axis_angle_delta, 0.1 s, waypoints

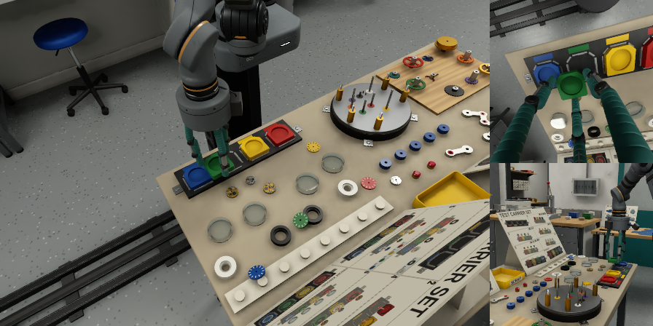R 445 -290 59, 0 -1 -100, -49 87 -1, 63. Base. Camera 907 -438 616, -58 27 -77, 51 86 -8

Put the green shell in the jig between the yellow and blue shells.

position: -2.0 2.8 -1.1; rotation: 0.72 0.29 0.63 0.9; gripper: 6.0
